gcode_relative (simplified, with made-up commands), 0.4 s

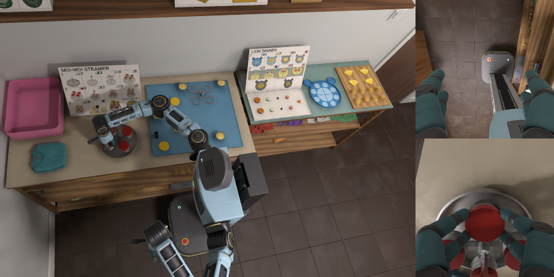R 521 -414 75, 1 0 -100, 47 -88 1, 41, tips 19 -29 130, 19 29 130, -19 28 130, -19 -28 130. L 326 180 348, 0 0 -100, 0 -100 0, 112, tips 19 66 131, 19 -66 131, -19 -66 131, -19 66 131. Base. Camera 323 321 1607, -21 -40 -89, -97 21 14

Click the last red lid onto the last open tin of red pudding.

T1 G91 G1 X0.2 Y-0.7 Z8.0 A0.0 B0.0 C0.0 S26.6
T1 M100 (thumb) 0.9 1.3 -0.3
T1 M100 (index) -1.0 -0.4 0.0
T1 M100 (middle) -1.0 -0.4 -0.1
T1 M100 (ring) -1.0 0.7 -0.1
T2 G91 G1 X1.0 Y-1.3 Z-0.1
